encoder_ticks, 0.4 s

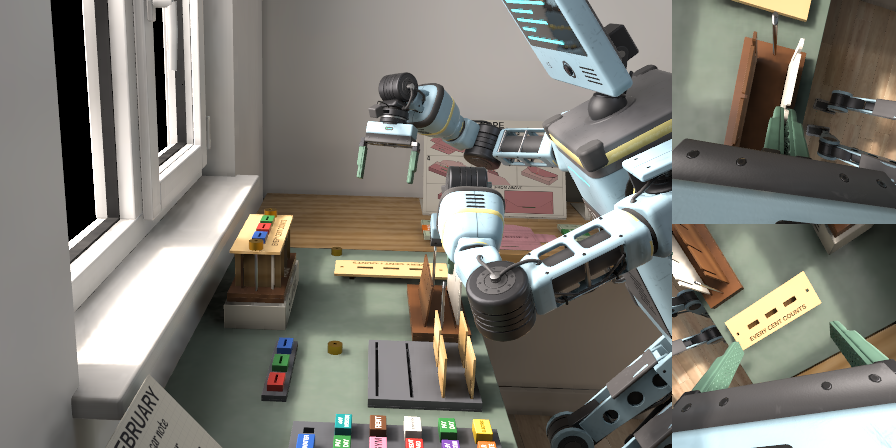R joints 100 54 -42 98 -87 104 -31, 537 -308 223, 12 34 -93, 95 -32 0, 110. L joints 93 21 -65 120 -108 90 0, 396 -23 103, 1 -41 -91, -100 -1 -1, 3. Torso joints 345. Base. Camera 572 1526 634, 4 -96 -28, -100 -5 2
3186,2663,1572,3158,1055,3227,1697,110,3109,2288,1303,3414,821,3068,2047,3,345,0,0,2048

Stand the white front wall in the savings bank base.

3186,2663,1572,3158,1055,3227,1697,110,3110,2283,1298,3397,827,3071,2034,0,345,0,0,2048
